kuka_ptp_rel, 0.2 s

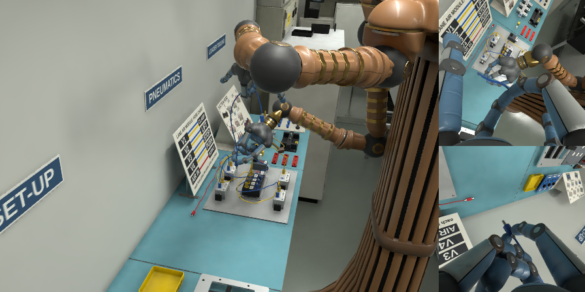R joints 18 -16 -28 128 28 -75 -43, 537 26 299, 49 62 -61, 38 48 79, 0, tips 0 32 136, 12 -1 179, 0 -22 87, -15 1 180. L joints 58 98 -86 134 -72 54 -31, 492 44 602, 0 -58 -82, -24 -79 56, 0, tips 0 7 163, 123 0 175, 0 -8 162, -115 0 177. Torso joints 655. Base. Camera 253 1447 1071, 22 -87 -44, -97 -26 2

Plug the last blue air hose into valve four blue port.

R: PTP_REL {A1 -0.08, A2 -0.86, A3 7.64, A4 1.40, A5 6.79, A6 -4.77, A7 -6.57}
L: PTP_REL {A1 -5.13, A2 0.64, A3 -0.99, A4 0.25, A5 -3.70, A6 -3.56, A7 6.24}
